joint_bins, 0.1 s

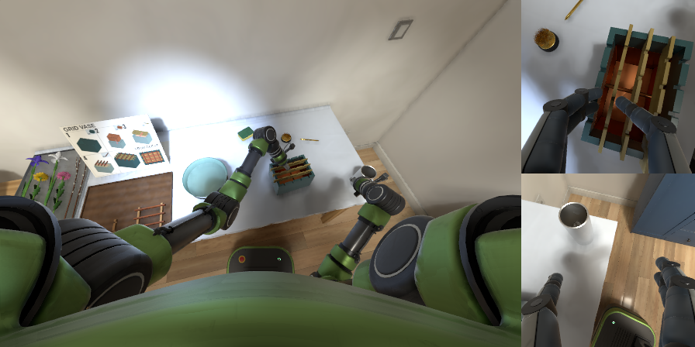R joints 38 -17 134 23 -78 103, 381 -448 217, 19 -49 -85, -86 -49 9, 126, tips 0 -75 146, 12 74 147, -12 74 147. L joints -26 27 71 41 -100 49, 577 -125 147, 29 -33 -90, -88 -46 -11, 20, tips 0 19 146, 12 -16 146, -12 -20 146. Torso joints 662. Base. Camera 98 -2 909, 48 0 -88, 0 -100 0

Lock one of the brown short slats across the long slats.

128 128 128 128 128 128 255 128 128 128 128 128 128 128 128 128 131 121 139 128 131 140 35 128 128 128 128 128 128 128 128 128 128 128 128 128
